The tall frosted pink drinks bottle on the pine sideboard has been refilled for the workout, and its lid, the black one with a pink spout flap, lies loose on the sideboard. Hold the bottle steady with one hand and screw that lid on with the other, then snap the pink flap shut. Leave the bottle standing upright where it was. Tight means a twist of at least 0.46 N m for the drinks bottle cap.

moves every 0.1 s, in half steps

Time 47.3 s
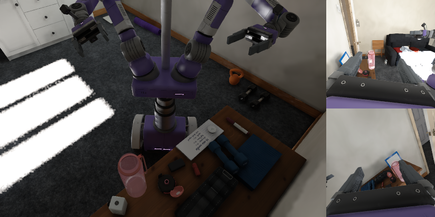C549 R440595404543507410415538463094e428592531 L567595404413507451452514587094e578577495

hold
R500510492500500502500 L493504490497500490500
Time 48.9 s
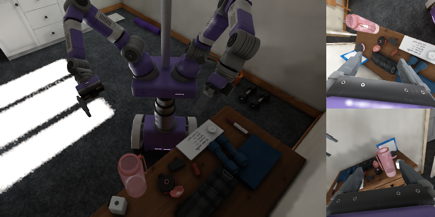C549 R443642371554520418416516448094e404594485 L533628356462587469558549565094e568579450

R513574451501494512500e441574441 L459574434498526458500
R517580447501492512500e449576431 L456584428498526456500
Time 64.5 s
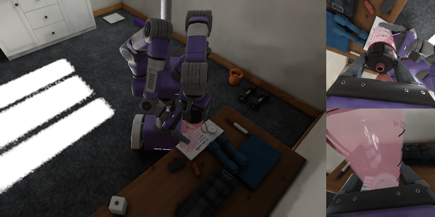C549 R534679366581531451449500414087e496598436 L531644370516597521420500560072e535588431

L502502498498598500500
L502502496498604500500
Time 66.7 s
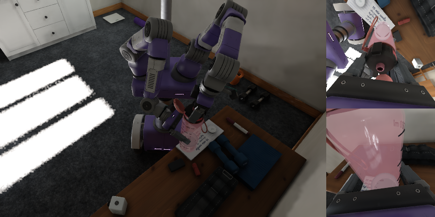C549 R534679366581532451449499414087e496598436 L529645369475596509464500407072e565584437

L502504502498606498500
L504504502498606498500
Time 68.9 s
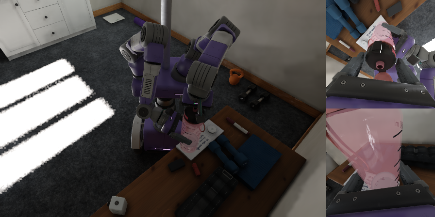C549 R534679367588531466464500407085e492601431 L530643370505597525402500520086e557594424

L494456500498492502460
R496498500 L490452497494492502460
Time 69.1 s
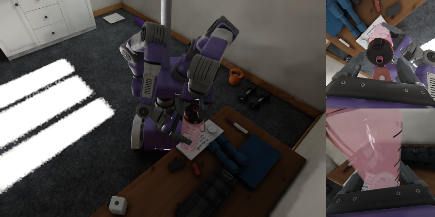C549 R534679367588531465464500407085e493601431 L530638369503597524401499517086e556594424

R479498485 L482446495490492503460
R460496470 L474442491484492503460
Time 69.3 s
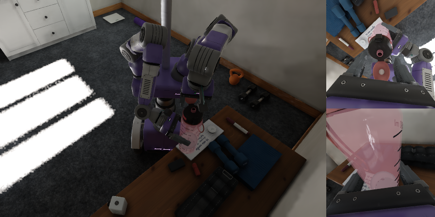C549 R531679365588531465464500407085e491601430 L527632369501598519401499514064e554593424

R448498459500502500500 L465446486480494503460
R444498457500504500500e477516475 L457450484474496505460
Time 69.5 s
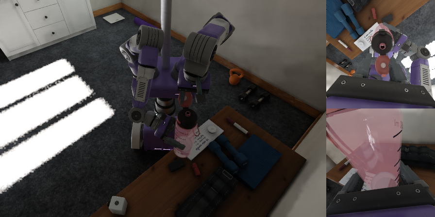C549 R527679361588532465463500407085e488602427 L524627367500599513401499512046e552592425

R442498455500504500500e477518475 L449458483470498506460
R442496455498506500500e471518476 L443466481466498508460
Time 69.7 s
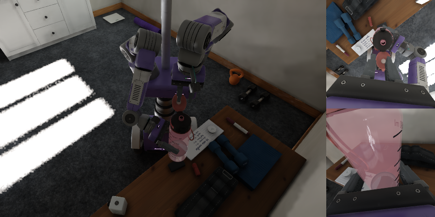C549 R519679355587532463461500408085e486604425 L517621365497600498401497512019e551589428

R440496453498508498500e469518478 L439476479464500508500
R440498453500510498500e471518478 L437484479462502508500
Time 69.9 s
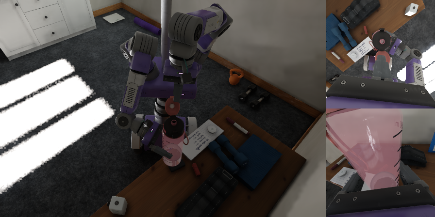C549 R512678349586531460458500409085e482606422 L510619362494599484401496512000e550587431

R442498455500510500500 L437494479462502506500
R442498455500510500500 L439502479462502506500
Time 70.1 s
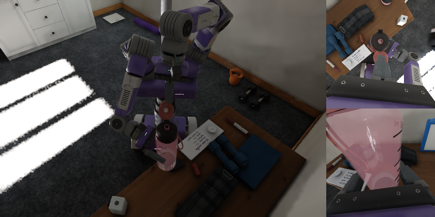C549 R506678345585531457455500411085e479608420 L503619360492595470401496514000e551584435

R440500453500510500500 L439510479462502506500
R440500453500512500500 L441518479462504504500
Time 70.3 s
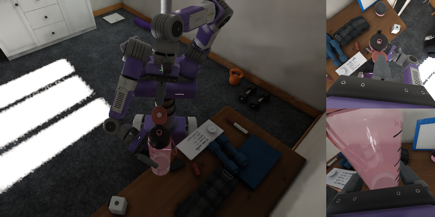C549 R499679339583531454452500412085e475610418 L496620358490589456401496515000e551582438

R440498453498514500500e475522483 L443526481462504504500
R440500453498514500500e477524483 L445532483464504504500
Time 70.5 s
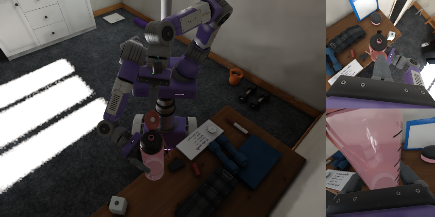C549 R492679334581531450447499415085e472613416 L490623356488582444402497517000e551581440

R442504453500514500500 L453538484470504504500
R442506453500516500500 L457546484474502503500
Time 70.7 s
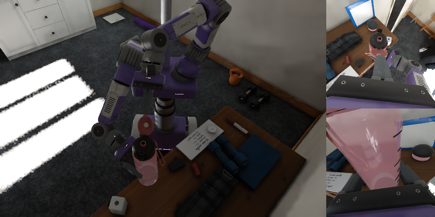C549 R486679329578531446443500418085e469616414 L485628354486575436402498519000e550580441

R442510453500516500500 L463552486478502501500
R444516457500516500500 L469554484482502501500
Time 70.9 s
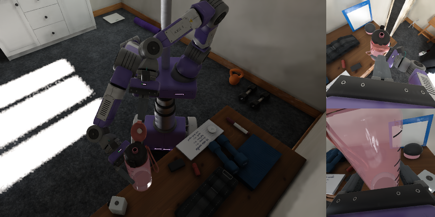C549 R479681323574531441438500422085e466618412 L481634352485570430402499520000e547580441

R458522468500512500500 L479548477488502501500
R475524481498508500500 L486538469
